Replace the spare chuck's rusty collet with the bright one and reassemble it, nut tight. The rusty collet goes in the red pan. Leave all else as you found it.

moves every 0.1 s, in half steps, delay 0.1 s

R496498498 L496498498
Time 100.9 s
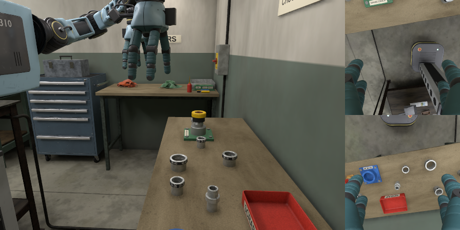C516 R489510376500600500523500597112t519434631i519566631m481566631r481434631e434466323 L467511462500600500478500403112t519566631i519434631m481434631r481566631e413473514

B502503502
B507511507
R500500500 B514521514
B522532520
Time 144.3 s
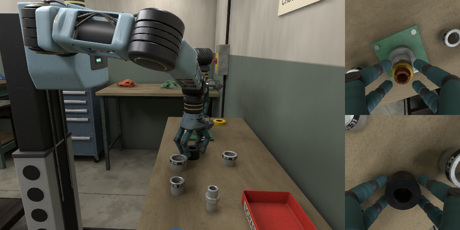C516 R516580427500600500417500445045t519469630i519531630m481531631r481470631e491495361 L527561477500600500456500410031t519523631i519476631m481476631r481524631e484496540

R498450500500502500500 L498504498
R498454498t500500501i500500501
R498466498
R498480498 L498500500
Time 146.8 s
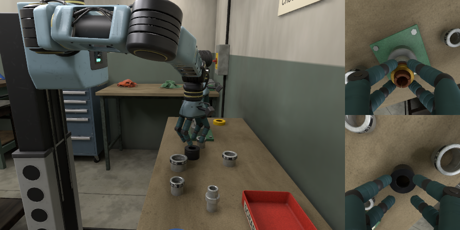C516 R516570427500600500416500445028t519477631i519522631m481520630r481481631e491491359 L527562477500600500455500411012t519514632i519485632m481483631r481517631e484497540

R498480500i500501501m500504501 L498454500500480500500
R498458502m500502501r500498501 L503438508500472498500i500509496
R502428516500502500500e505464510 L522436536500464500500i500510496m500512495r500489496e500484504
R506412536500504500500 L546446569500458500500m500513495r500488496e488478521
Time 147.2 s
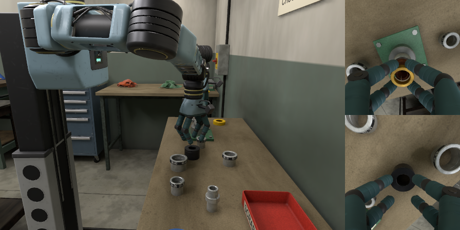C516 R516567428500600500416500445027t519478631i519522631m481522631r481479631e491489359 L527556477500600500464500407008t519511630i519487630m481484631r481515630e484494540

R514418573500506500500 L565468600500452500500e486480524
R519440605498506500500 L575486617500450500500t499493497i500511495m500513495r500487495
R522462626498508500500 L578500622502450500500m500514495
R525472636500508500500 L580504622502452500500t499492497i500513495m500515494r500485494
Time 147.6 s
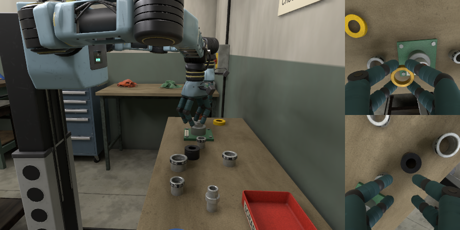C516 R519555437500600500415500448027t519478631i519522631m481522631r481478631e494484367 L536550491500600499489499401008t519511630i519487630m481484631r481515631e482491544

R525478638502508498500e513504635 L577506620502456498500t499491496i500513494m500516493
R523484636502508498500e501504643 L573506613502460498500r500484493
R522498632502506498500e490514646 L560504594502470498500m500516494r500485494
R521518622502506498500e477528643 L546502571502478498500
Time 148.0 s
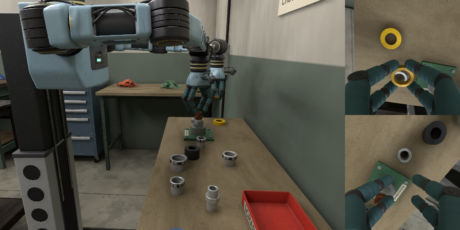C516 R524551460499600499413499451027t519478631i519522631m481522631r481478631e497484389 L550550511499600499515499401007t519511630i519488630m481485630r481515631e481491545

R515550587502506498500e476538611 L527500541
R507574548502506498500
R502572516 L502498502
R500558500
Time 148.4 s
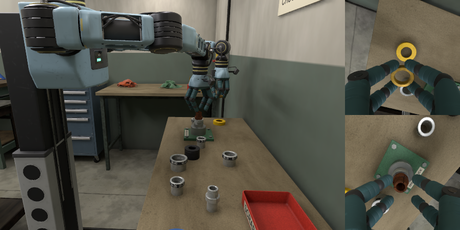C516 R527557477499600499411498455027t519478631i519522631m481522631r481478631e493489409 L556551521500600499525500403007t519510630i519488630m481485631r481515631e483491543

R500534496502502498500
hold
hold
hold
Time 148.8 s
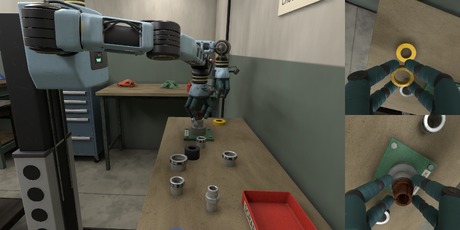C516 R527564477500600499410499456027t519478631i519522631m481522631r481478631e493493410 L557551520500600500525500403007t519510630i519488630m481485631r481515631e483491543

Lt499492497i501512495m501516493r501484493
hold
hold
R498498496
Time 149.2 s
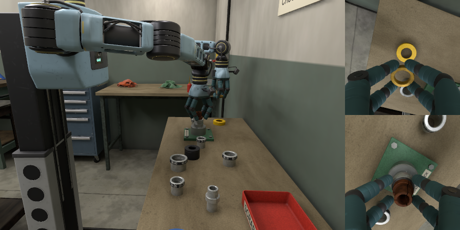C516 R527564477500600499410500456027t519478631i519522631m481522631r481478631e493493410 L557551521500600500525500403007t520511630i519488630m481485631r481514630e483491543

R497496494 L498496496
hold
hold
L496498496
hold
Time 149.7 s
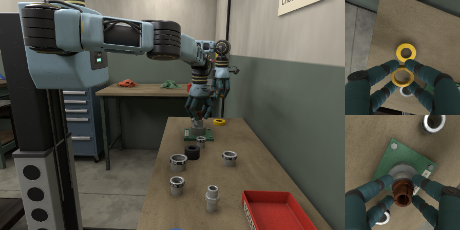C516 R527564477500600500410500456027t519478631i519522631m481522631r481478631e493493410 L557551520500600500525500403007t520511630i519488630m481485631r481514630e483491543

R496500496
hold
Rt500505500i500495500m500495500r500505500
R498498496500502500500
Rt500505500i500495500m500495500r500506500
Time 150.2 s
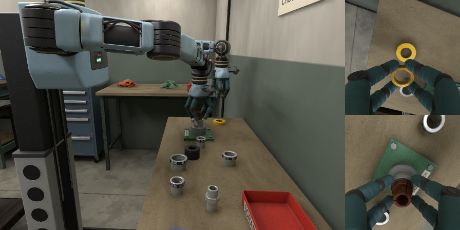C516 R527564477500600499410500456023t519481631i519520631m481520631r481480631e493493410 L556551520500600500525500403007t520511630i519488630m481485631r481514630e483491543

R496498496t500505500i500495500m500495500r500506500
Rt500505500i500495500m500495500r500506500 Lt498492497i501512495m501516493r501484493
Rt500505500i500495500m500495500r500501500 Li501512495m501516493r501484493
Rt500505500i500495500m500495500 Li501512495m501516493r501484493
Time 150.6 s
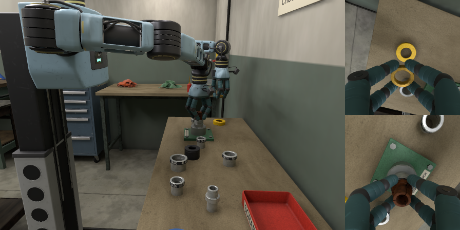C516 R527564477500600499410500457011t519487631i519514631m481514631r481485632e493493409 L556551520500600500525500403007t519511630i519488630m481485631r481514630e483491543

Rt500505500i500495500m500500499 Li501512495m501516493r501484493
R498498498500498500500t500506500i500497500 Li501512495m501516493r501484493
Rt500506499i500500499m500500499 Li501512495m501516493r501484493
R498494498t500503499i500496499m500495499r500505499 Li501512495m501516493r501484492
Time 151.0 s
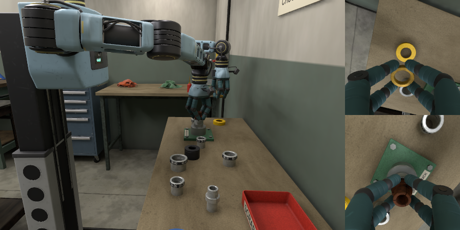C516 R527564477500600499410500456004t519491632i519511632m481515631r481484632e493493409 L556551520500600500525500403007t519511630i519488630m481485631r481514630e483491543

R496482498500502500500t499505497i500491496m500490497r500510496 Li501512495m501516493r501484492
R496460496500506500500t499508495i500486494m500486494r500514494 Lt499492497i501512495m501516493r501484493
R497434492502510500500t499505497i500491496m500489496r500510496 Li502512495m502516493r501485493
R503424470502514500500 Li502512495m502516493r502485493
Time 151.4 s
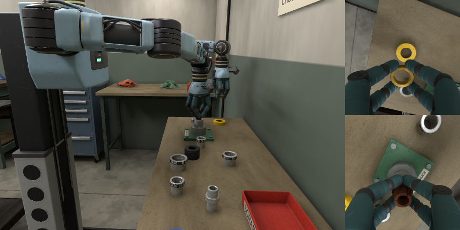C516 R527561477500600499410499457000t519494630i519507630m481513631r481487631e493492409 L556551520500600500525500403007t519511630i519487630m481485630r481514630e483491543

R511432430500516500500t500504498i500492497m500489496r500510496e517458430 Li502512495m502516493r502485493
R521452393500520500500t500505498i500491496m500487495r500512495e520464401 Li502512495m502516493r502485493
R526476368500524500500t500506497i500490495m500486494r500513494e516476384 Li502512495m502516493r502485493
R527492360500528500500e507488379 Li502512495m502516493r502485493
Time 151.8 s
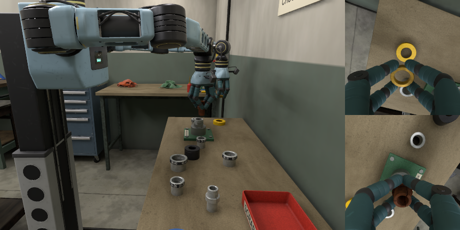C516 R529551466500600500406500466000t519494630i519506630m481513631r481486631e496485399 L556551520500600500525500403007t519511630i519487630m481485630r481514630e483491543

R527500358500530500500e499496383 Li502512495m502516493r502485493
R525504359498532502500r500513495e492498392 Li502512495m502516493r502485493
R525504359498534502500e485500395 Li502512495m502516493r502485493
R527506356498534502500e479500402 Li502512495m502516493r502485493
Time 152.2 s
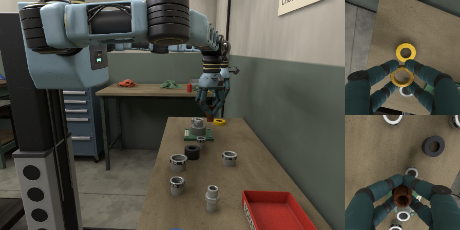C516 R534551443500600500401500483000t519494630i519506630m481513631r481487631e496484379 L556551520500600500525500403007t519511630i519487630m481485630r481514630e483491543

R527506356500536500500e474502404 Li502512495m502516493r502485493
R527504356500536500500e470500413 Li502512495m502516493r502485493
R527504358500536500500e465498417 Li502512495m502516493r502485493
R527504358498536500500 Li502512495m502516493r502485493
